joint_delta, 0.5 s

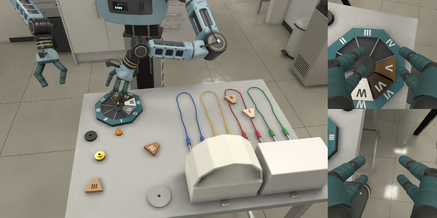R joints 51 89 -67 135 -121 49 -56, 441 -268 110, 52 21 -83, 36 -93 0, 52, tips 19 -34 131, 19 34 131, -19 34 131, -19 -34 131. L joints 45 34 -65 118 -128 68 -83, 420 -27 73, 24 -52 -82, -91 -42 0, 51, tips 19 34 131, 19 -34 131, -19 -34 131, -19 34 131. Torso joints 728. Base. Camera 1199 296 786, -69 -10 -71, -13 99 -1

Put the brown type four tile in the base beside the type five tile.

R500500500500501500500501t500500500i500501500m500500500r500500500 L485513536518374556719501t500500500i500500500m500500500r500500500 B500500500
